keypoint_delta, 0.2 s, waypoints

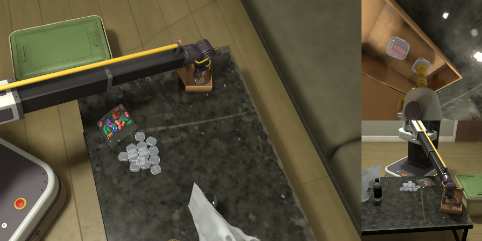R 128 1340 895, 0 100 0, 86 0 -52, 40. Camera 1359, 3 89 46, 100 -4 0

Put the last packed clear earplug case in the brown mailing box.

R500492500500501500500500500
